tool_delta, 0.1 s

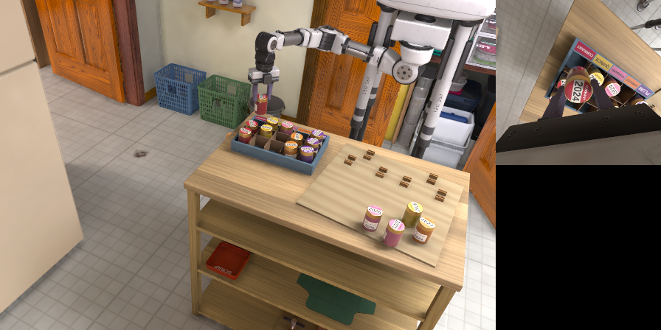R 100 762 1452, 0 100 -1, 94 0 35, 47. Base. Camera 1783, 4 60 80, 100 -6 0

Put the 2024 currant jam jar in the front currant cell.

R511499510500500500490
